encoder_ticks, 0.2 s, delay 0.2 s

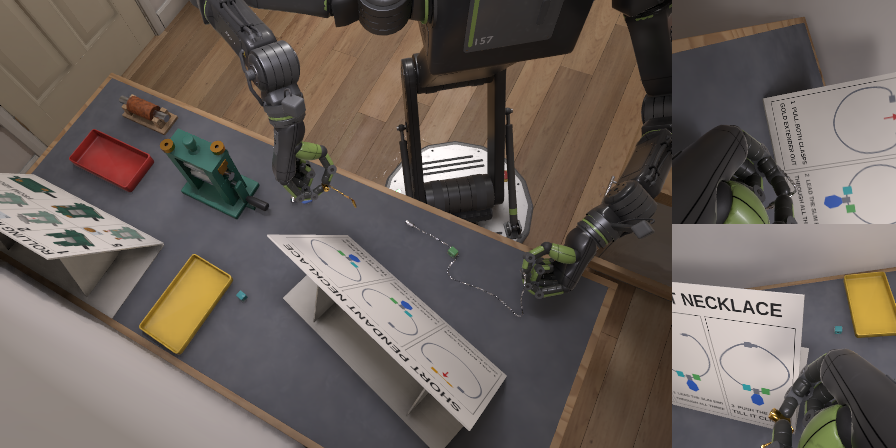R joints 76 110 -62 135 91 -67 102, 341 -367 1095, 27 61 -74, 52 -74 -43, 0, tips 18 37 106, 19 54 108, 6 44 63, -10 43 56, -22 42 51. L joints 30 22 -39 99 64 -44 93, 503 -55 972, -5 -100 0, -79 4 61, 0, tips 17 -39 106, 19 -51 108, 7 -45 63, -10 -42 56, -22 -42 51. Torso joints 447. Base. Camera 778 -302 1871, -43 -7 -90, 10 99 -12
2914,3301,1340,3581,3086,1280,3212,0,18,37,106,19,54,108,6,44,63,-10,43,56,-22,42,51,2385,2301,1600,3174,2777,1553,3106,0,17,-39,106,19,-51,108,7,-45,63,-10,-42,56,-22,-42,51,447,0,0,2048

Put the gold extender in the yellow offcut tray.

2888,3347,1296,3503,2983,1259,3103,0,20,57,93,24,33,91,6,45,63,-10,44,55,-22,41,51,2384,2300,1600,3172,2778,1554,3104,0,21,-58,93,24,-32,93,7,-45,63,-11,-42,56,-21,-41,51,448,0,0,2048
